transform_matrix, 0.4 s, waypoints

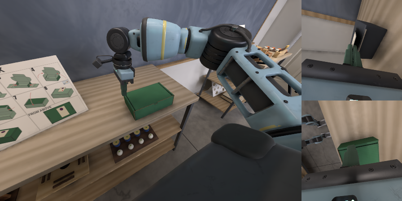R 559 -115 147, 0 14 -99, 100 -1 -1, 0. L 689 699 107, 98 9 -20, -20 -1 -98, 0. Base. Camera 186 -42 430, 64 -37 -68, -50 -87 0
right matrix: 0.008 1.000 -0.005 0.559 0.990 -0.007 0.138 -0.115 0.138 -0.006 -0.990 0.147; gripper: 0.000
left matrix: 0.092 -0.198 0.976 0.689 -0.996 -0.011 0.091 0.699 -0.007 -0.980 -0.198 0.107; gripper: 0.000
base: 0.000 0.000 0.000

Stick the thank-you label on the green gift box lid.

left matrix: 0.091 -0.198 0.976 0.669 -0.996 -0.012 0.090 0.697 -0.006 -0.980 -0.198 0.138
